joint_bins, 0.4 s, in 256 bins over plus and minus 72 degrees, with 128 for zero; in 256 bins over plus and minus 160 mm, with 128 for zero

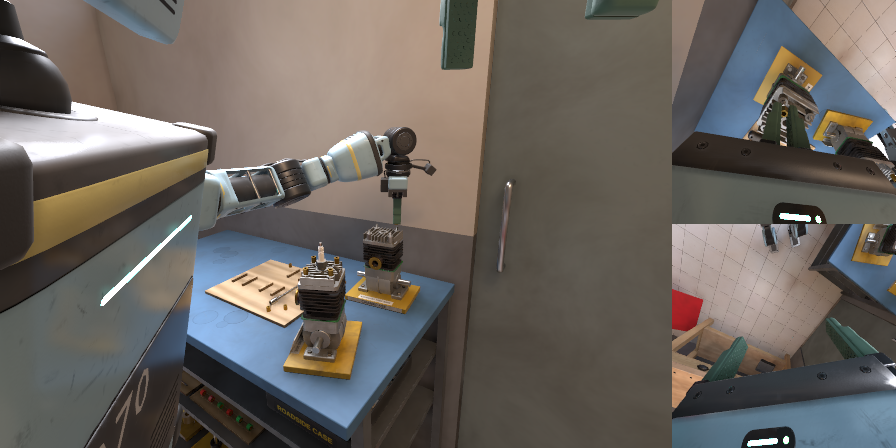R joints 143 19 -77 85 -53 115 -102, 358 -75 533, 0 0 -100, 0 100 0, 110. L joints 90 59 -51 60 69 -108 157, 512 577 230, -1 0 -100, -32 -95 0, 9. Torso joints 486. Base. Camera 236 -255 489, 12 95 -30, 99 -14 -4

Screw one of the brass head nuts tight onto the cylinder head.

128 128 128 128 128 128 128 255 126 128 128 128 128 130 128 0 128 128 128 128
